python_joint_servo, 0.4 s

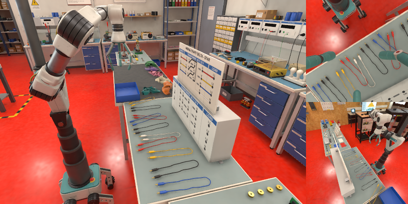R joints 144 31 -100 109 139 -94 51, 412 -57 1310, -2 0 -100, 91 41 -2, 92, tips 0 -52 200, 46 26 200, -45 26 200. Torso joints 396. Base. Camera 323 -1087 1619, 24 85 -48, 96 -27 -1
arm.servo_j([2.513, 0.533, -1.752, 1.894, 2.431, -1.640, 0.887])
arm.gripper.move(0.092)
arm.move_thumb(0.000, -0.052, 0.200)
arm.move_index(0.046, 0.026, 0.200)
arm.move_middle(-0.045, 0.026, 0.200)
torso.move(0.396)
base.move(0.000, 0.000, 0.000)

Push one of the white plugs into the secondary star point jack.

arm.servo_j([2.361, 0.569, -1.891, 1.904, 2.327, -1.540, 0.909])
arm.gripper.move(0.055)
arm.move_thumb(0.000, -0.032, 0.200)
arm.move_index(0.028, 0.016, 0.200)
arm.move_middle(-0.028, 0.016, 0.200)
